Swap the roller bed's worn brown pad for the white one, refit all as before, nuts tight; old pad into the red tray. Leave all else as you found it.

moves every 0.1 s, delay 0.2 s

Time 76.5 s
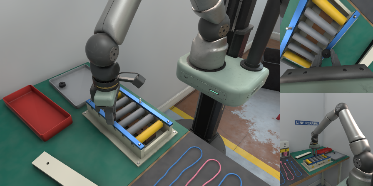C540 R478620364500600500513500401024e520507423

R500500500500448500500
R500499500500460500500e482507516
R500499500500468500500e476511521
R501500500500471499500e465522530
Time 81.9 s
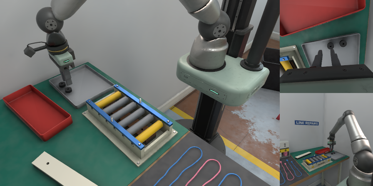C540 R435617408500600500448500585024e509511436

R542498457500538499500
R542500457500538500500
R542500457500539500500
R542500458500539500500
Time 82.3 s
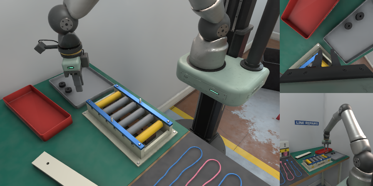C540 R453613389500600500502500600024e521505425

R541500459500537500500
R537500462500534500500
R527500472500526500500
R517500483499516500500
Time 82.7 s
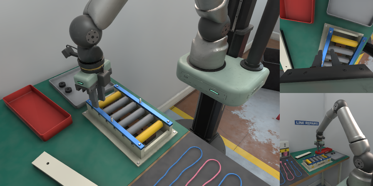C540 R471613370500600500556500583024e532504415

R508500492499508500500
hold
hold
hold
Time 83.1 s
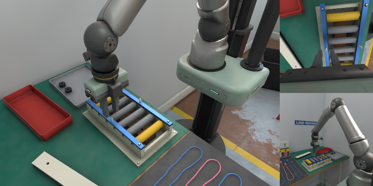C540 R478613364500600500573500569024e534503413

R500512500
R500522500
R500522500
R500516500
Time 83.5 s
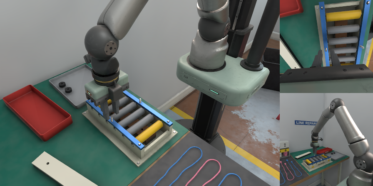C540 R478618364500600500573500569024e533505411

R500509500
R500503500
hold
R500500500500500500476
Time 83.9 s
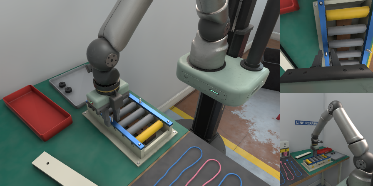C540 R478623364500600500573500569024e531507409

hold
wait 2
R500499500
R500493500
R500485500
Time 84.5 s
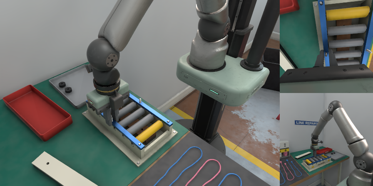C540 R478623364500600500573500569013e531507409

R500479500
R499478500
R498486497
R496496492
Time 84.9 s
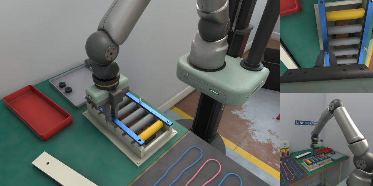C540 R478616364500600500573500569013e534504412

R491505483e488511491
R487512478
R487524478
R490533481
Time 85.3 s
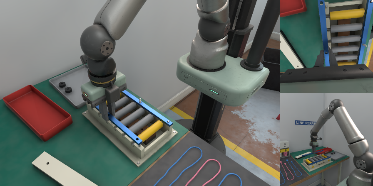C540 R475615358500600500573500569013e530508408

R493529488500500500500
R497519495
R499509498
hold
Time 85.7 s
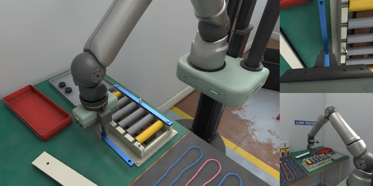C540 R471627352500600500573500569013e524516401

hold
hold
R500508500
R500515500
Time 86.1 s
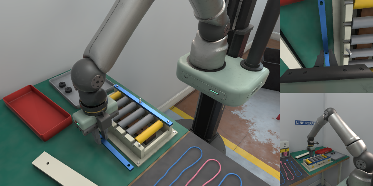C540 R470629351500600500573500569013e524516401

R500516500
R500511500
R500506500
R500502500500500500511
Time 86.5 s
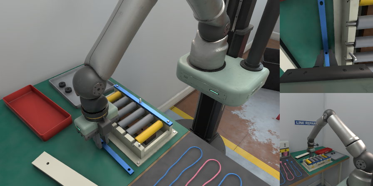C540 R470635351500600500573500569013e522519399

hold
R500499500
R500493500
R501484500
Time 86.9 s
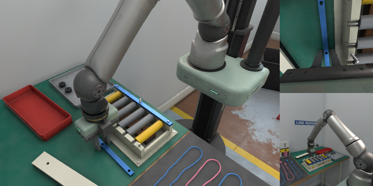C540 R470635351500600500573500569024e522519399

R502472502
R505462506
R511458514
R518460522
